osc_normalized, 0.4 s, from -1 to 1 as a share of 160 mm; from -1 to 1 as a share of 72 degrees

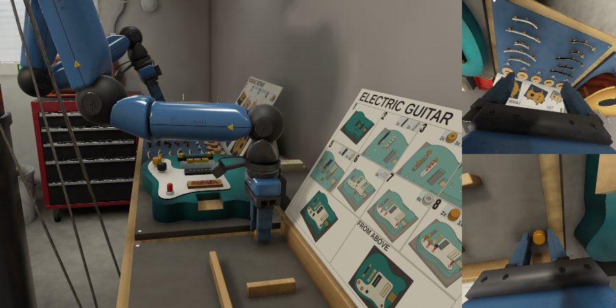R 447 -392 889, 0 0 -100, 14 99 0, 35. L 352 286 1065, 37 0 -93, 0 100 0, 94. Base. Camera 151 -1037 1260, 32 90 -28, 94 -33 1

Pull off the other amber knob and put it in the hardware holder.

[-0.041, 0.113, 0.420, 0.003, 0.004, 0.000, 0.17, 0.000, 0.000, 0.000, 0.000, 0.000, 0.000, -1.00, 0.000, 0.000, 0.000]
